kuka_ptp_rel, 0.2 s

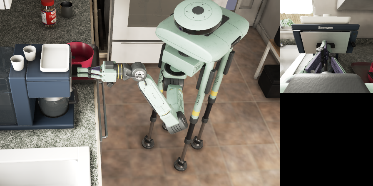R joints -38 94 36 96 101 55 165, 806 -151 245, 70 -72 0, -72 -70 0, 0. Torso joints 396. Camera 1635 681 1261, -61 -39 -69, -61 79 10

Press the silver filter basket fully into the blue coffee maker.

PTP_REL {A1 0.15, A2 0.05, A3 0.12, A4 -0.19, A5 0.07, A6 -0.10, A7 0.05}
